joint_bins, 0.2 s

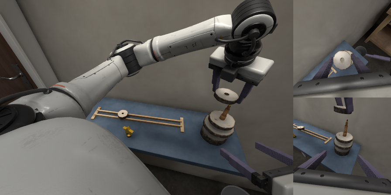R joints 27 23 -33 111 -127 62 -16, 517 10 98, 44 73 -53, 85 -52 0, 128. L joints 86 31 -65 97 -114 101 57, 572 140 240, 44 -1 -90, -3 -100 0, 75. Torso joints 386. Base. Head 49 40. Camera 126 64 515, 50 58 -64, 75 -66 0

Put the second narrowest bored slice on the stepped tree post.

128 128 128 128 128 128 128 255 128 117 124 116 124 124 127 130 128 128 128 128 128 128
